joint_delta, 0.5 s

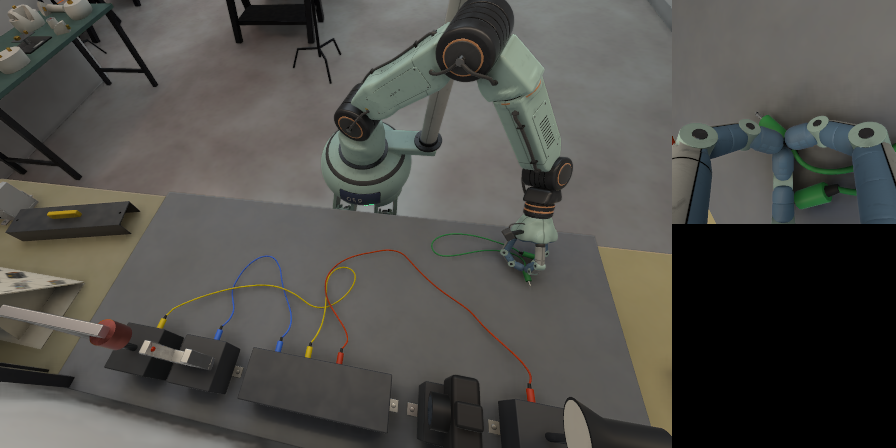R joints -68 34 108 102 -43 126, 305 464 8, 62 6 -78, -78 -7 -62, 5, tips 0 -10 129, 10 4 132, -10 5 131. Torso joints 205. Base. Camera 683 114 753, -51 -18 -84, -18 98 -9

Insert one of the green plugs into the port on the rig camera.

R496481499522493473495t500505498i488495492m511494493 B500500500
